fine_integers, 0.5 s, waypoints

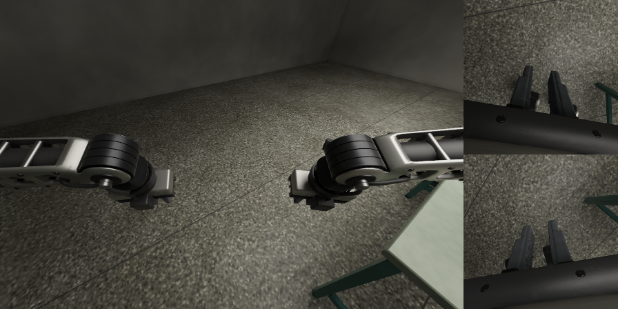R 345 -184 162, 27 -4 -96, -14 -99 0, 21. L 346 184 162, 27 4 -96, 14 -99 0, 21. Base. Head 0 43. Camera 123 1 527, 73 0 -68, 0 -100 0
34495,-18387,16167,30829,-2185,4315,2054,34627,18371,16185,-30810,-2157,-4361,2144,0,0,0,5,7511

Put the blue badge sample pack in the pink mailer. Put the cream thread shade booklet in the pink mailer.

34500,-18399,16064,30826,-2187,4334,2054,34607,18396,16233,-30804,-2154,-4375,2144,16235,-1922,-2429,13,7492
